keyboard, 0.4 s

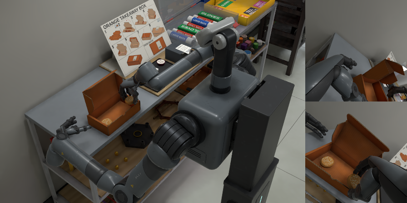R -132 1102 1323, 1 100 0, -79 0 62, 43, tips 16 15 123, 26 74 124, 6 76 124, -15 70 121. L -343 1120 1179, 70 11 70, 70 -26 -66, 96, tips 17 12 122, 29 -105 124, 6 -106 125, -18 -106 121. Base. Camera 2002, -1 65 76, 100 2 0

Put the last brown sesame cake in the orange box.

R> a63 f22 s20 x15
